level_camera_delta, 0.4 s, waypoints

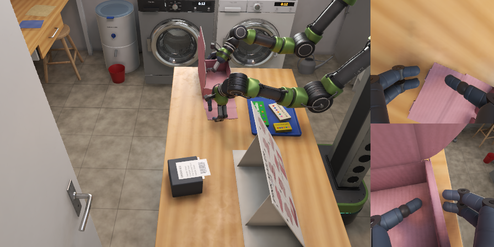R 110 1000 1463, -67 74 8, 5 -6 100, 32, tips 0 -25 129, 12 24 130, -12 24 131. L 119 1001 1096, -23 97 -4, -42 -6 90, 40, tips 0 29 129, 12 -28 130, -12 -28 130. Base. Camera 1025, 0 69 72, 100 0 0

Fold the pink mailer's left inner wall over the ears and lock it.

R504415489495497494497t500501500i500499500m500499501 L500500500500500500499t500500500i500500501m500500500 B500500500
